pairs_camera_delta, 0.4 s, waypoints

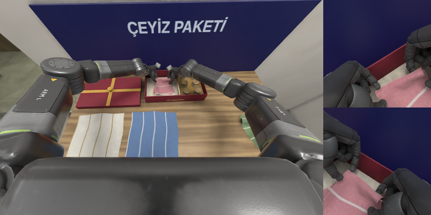R 54 -191 762, -29 52 81, -20 -86 48, 11, tips 15 28 124, 15 66 126, 6 44 74, -10 40 66, -21 39 60. L -42 -205 768, 29 49 82, -11 87 -48, 12, tips 15 -28 124, 15 -66 125, 6 -43 74, -10 -40 66, -21 -39 59. Base. Head 0 60. Camera 614, 0 -49 -87

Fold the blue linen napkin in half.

R: position x=+0 y=-28 z=-11 grip=+1 thumb thumb_x=+0 thumb_y=+0 thumb_z=+0 index index_x=+0 index_y=+0 index_z=+0 middle middle_x=+0 middle_y=+0 middle_z=+0 ring ring_x=+0 ring_y=+0 ring_z=+0 little little_x=+0 little_y=+0 little_z=+0 | L: position x=-2 y=-14 z=-29 grip=+1 thumb thumb_x=+0 thumb_y=+0 thumb_z=+0 index index_x=+0 index_y=+0 index_z=+0 middle middle_x=+0 middle_y=+0 middle_z=+0 ring ring_x=+0 ring_y=+0 ring_z=+0 little little_x=+0 little_y=+0 little_z=+0 | base forward=+0 left=+0 turn_left=+0.0
